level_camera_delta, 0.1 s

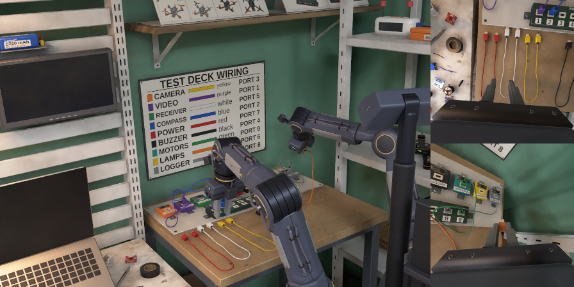R 301 632 1798, 14 71 69, 60 -62 51, 15. L -10 691 1406, -11 98 18, 85 0 53, 27. Base. Camera 821, -1 32 95, 100 5 0

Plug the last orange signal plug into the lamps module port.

R462467514495453469485 L500500500 B500500500
